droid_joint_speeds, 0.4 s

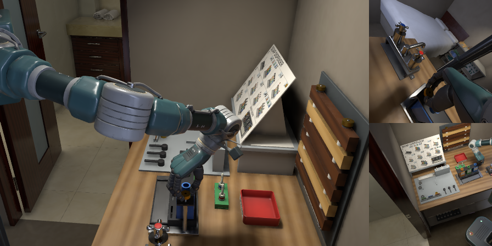R joints 81 54 -105 74 106 -101 -159, 453 -356 151, 0 3 -100, -100 6 0, 19, tips 14 30 124, 24 62 125, 5 64 126, -10 43 56, -22 42 51. Torso joints 860. Base. Camera 125 -987 750, 40 79 -47, 90 -44 2

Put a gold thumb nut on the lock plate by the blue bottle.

[-0.04, -0.02, 0.01, -0.04, 0.01, 0.03, 0.01, 0.96, 0.001, -0.003, 0.001, 0.000, 0.000, 0.000, 0.000, 0.000, 0.000, 0.000, 0.000, 0.000, 0.000, 0.000, 0.000, 0.000, 0.000, 0.000, 0.000]
